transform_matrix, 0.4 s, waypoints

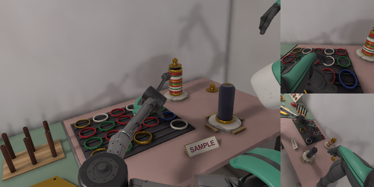R 420 -198 365, 0 -1 -100, 87 50 -1, 96, tips 15 -12 123, 21 106 124, 4 106 125, -13 107 122, -28 104 102. L 674 169 64, 30 -48 -82, -90 -44 -7, 86, tips 15 4 125, 24 -97 125, 6 -97 126, -10 -41 66, -21 -39 59. Base. Camera -43 504 507, 84 -35 -41, -41 -91 -9
right matrix: -0.499 0.867 -0.003 0.420 0.867 0.499 -0.007 -0.198 -0.005 -0.006 -1.000 0.365; gripper: 0.096; thumb: 0.015 -0.012 0.123; index: 0.021 0.106 0.124; middle: 0.004 0.106 0.125; ring: -0.013 0.107 0.122; little: -0.028 0.104 0.102
left matrix: 0.326 -0.896 0.302 0.674 -0.757 -0.438 -0.485 0.169 0.566 -0.070 -0.821 0.064; gripper: 0.086; thumb: 0.015 0.004 0.125; index: 0.024 -0.097 0.125; middle: 0.006 -0.097 0.126; ring: -0.010 -0.041 0.066; little: -0.021 -0.039 0.059
base: 0.000 0.000 0.000

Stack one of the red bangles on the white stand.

left matrix: 0.330 -0.893 0.307 0.674 -0.756 -0.444 -0.480 0.174 0.565 -0.074 -0.822 0.027; thumb: 0.015 0.003 0.124
